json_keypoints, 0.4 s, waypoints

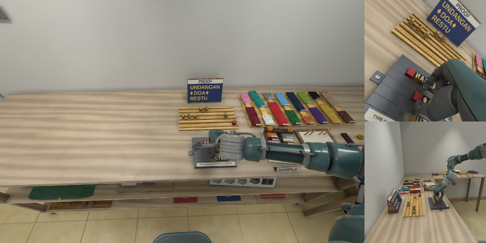R 456 -152 48, 0 0 -100, 100 -1 0, 11, tips 15 28 124, 16 65 125, 7 44 69, -9 40 61, -21 40 56. Base. Camera 128 -8 651, 62 -3 -78, -5 -100 0
{"arm": {"points": [456.3, -152.0, 167.7, 440.6, -151.7, 47.7, 471.5, -152.0, 47.6], "thumb": [14.8, 28.5, 124.4], "index": [15.5, 65.1, 124.9], "middle": [6.6, 43.7, 69.5], "ring": [-9.5, 39.9, 61.5], "little": [-21.3, 39.8, 55.7]}, "base": [0.0, 0.0, 0.000]}

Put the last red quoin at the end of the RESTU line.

{"arm": {"points": [554.4, -252.7, 183.5, 538.4, -252.5, 63.5, 571.2, -253.1, 63.5], "thumb": [14.8, 27.2, 124.3], "index": [14.4, 66.0, 124.9], "middle": [5.9, 43.4, 74.0], "ring": [-9.5, 40.1, 65.5], "little": [-21.4, 39.3, 59.2]}}
